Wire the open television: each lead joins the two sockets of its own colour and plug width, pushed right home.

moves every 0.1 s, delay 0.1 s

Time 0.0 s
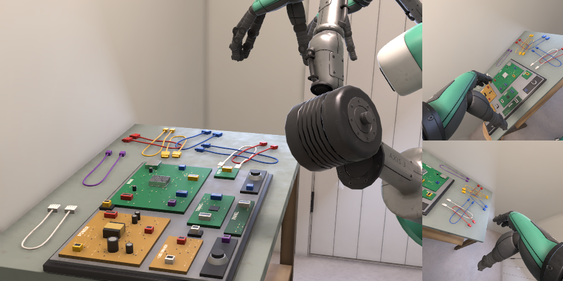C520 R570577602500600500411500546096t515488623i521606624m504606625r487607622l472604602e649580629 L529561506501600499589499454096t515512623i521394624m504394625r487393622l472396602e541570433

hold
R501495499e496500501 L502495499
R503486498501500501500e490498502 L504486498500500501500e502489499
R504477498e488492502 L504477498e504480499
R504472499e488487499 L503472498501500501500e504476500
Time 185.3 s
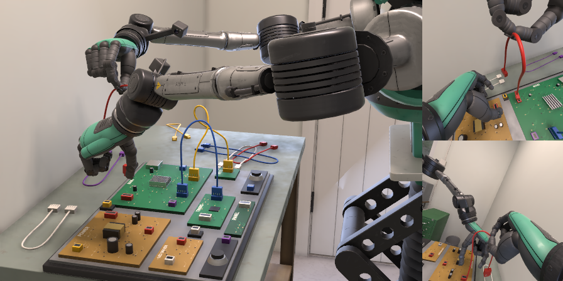C520 R460577511501572431466435432000t518539607i520551608m506545563r490543556l478542551e541569594 L459612499507593537598500481032t515486624i515421625m506456574r490460566l479461559e530547410

L505503517502505502500t500499500i500502500
Rt500509495 L511507532504511503500t500496500i500505500e489501510
L512509533505513504500i500505500e490501509
L509506524505512504500t500496500i500505500
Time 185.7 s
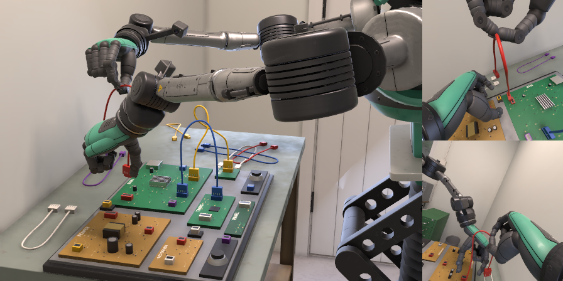C520 R460577511501572431466435432000t518539607i520551608m506545563r490543556l478542551e541569594 L462613508508592539596504471029t515484624i515424625m506456574r490460566l479461559e527547414

L506503512504508503500t500496500i500505500
L503501503t500496500i500505500
Lt500496500i500505500
Lt500496500i500505500
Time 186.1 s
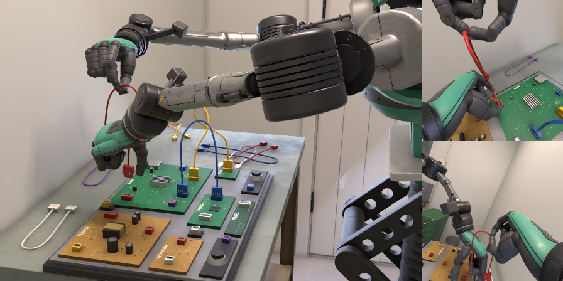C520 R460577511501572431466435432000t518539607i520551608m506545563r490543556l478542551e541569594 L464615513509590543592509462021t516479624i515429626m506456574r490460566l479461559e526548414

Lt500496500i500505500
Lt500496500i500506500
Lt499496500i500506500
R500500499 L500500500t499495500i500506500
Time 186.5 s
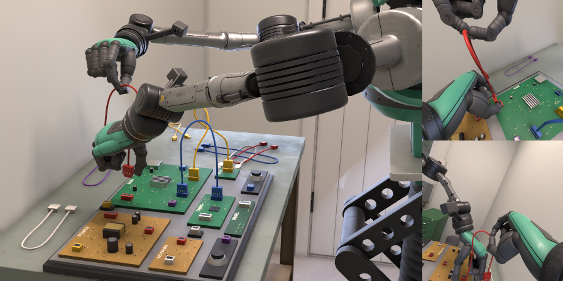C520 R460577511501572431466435432000t518539607i520551608m506545563r490543556l478542551e541569594 L464615513509590543592509463014t516475625i515435626m506456574r490460566l479461559e526548414

R499503499 L499503500499498499500t499495500i500506500
R498507499 L498506499497495498500t500495500i501506500
R496512497 L496511498496490497500t501497499i501504499
R495516496 L495514497496488496500t501492498i501509497m500500498r500499498l500500499
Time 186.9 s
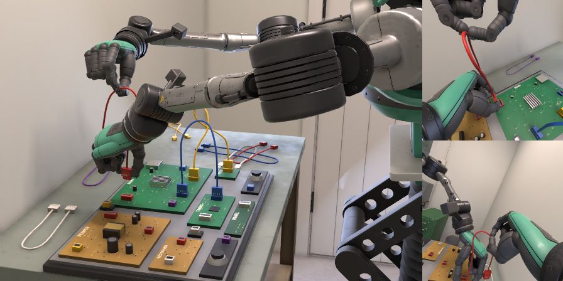C520 R459579511501572431466435432000t518539607i520551608m506545563r490543556l478542551e540570592 L463617512508591541594506467009t515472625i516440626m506456574r490460566l479461559e525549416

R495514497 L495512497496489497500t502486496i502514495m500500497r500500497l501500497
R497510498 L496508498497492498500t501485496i502514495
R499505499 L498503500t501483495i502515494m500500497r500500497
L500501500m500500497r500500497l501499497
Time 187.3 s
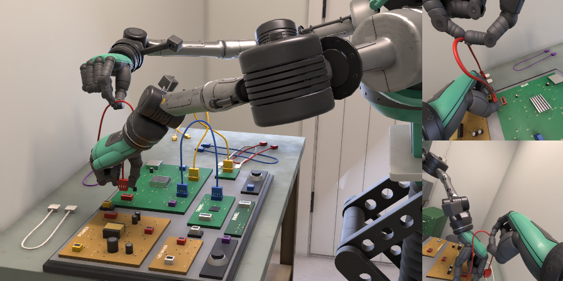C520 R457584510501572430466435432000t518539607i520551608m506545563r490543556l478542551e540571589 L461622511507593537598501481007t515471624i516441626m506456572r490460563l479461557e523550418

Li503515495m500500497
Lt502484496m500500497r500500497
Lm500500497r500500497l500500498
hold
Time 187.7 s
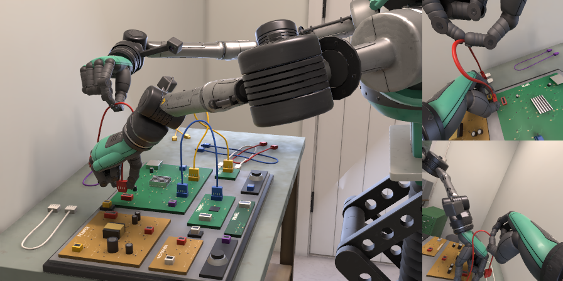C520 R457585510501572431466435432000t518539607i520551608m506545563r490543556l478542551e540571589 L462622511507593537598501481007t515470624i517441626m506456568r490460560l479460554e523551418

R500499500 Lm500500497r500499498l500500498
hold
R500499500
Lt503485495m500499498r499499499l500499499
hold
